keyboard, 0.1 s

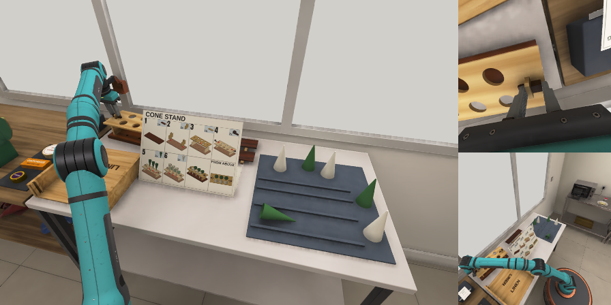R -576 584 1084, 6 98 16, -94 0 35, 29. Camera 700, 0 61 79, 100 -1 0

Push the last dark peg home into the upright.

> x18
